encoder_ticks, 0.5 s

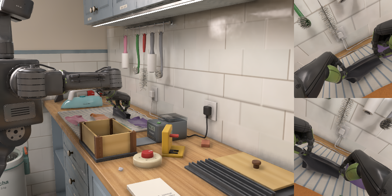R joints 88 1 -101 71 -142 68 -76, 638 79 70, 29 18 -94, 94 -26 24, 0, tips 15 41 123, 16 56 124, 7 45 63, -10 43 57, -21 42 52. L joints 62 38 -51 71 70 -50 8, 674 214 72, 14 -29 -95, -94 27 -22, 0, tips 17 -42 122, 17 -56 124, 7 -45 63, -11 -43 56, -22 -42 51. Torso joints 436. Base. Camera -303 -1184 406, 65 74 -17, 75 -66 -1
3053,2062,902,2850,436,2822,1189,0,15,41,123,16,56,124,7,45,63,-10,43,57,-21,42,52,2758,2483,1466,2852,2844,1478,2134,0,17,-42,122,17,-56,124,7,-45,63,-11,-43,56,-22,-42,51,436,0,0,2048

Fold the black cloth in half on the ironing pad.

3030,2066,904,2896,457,2848,1216,0,16,44,122,17,53,123,6,45,63,-10,43,57,-21,42,52,2723,2521,1458,2909,2845,1444,2161,0,17,-50,118,18,-45,119,6,-45,63,-11,-43,56,-21,-41,52,436,0,0,2048
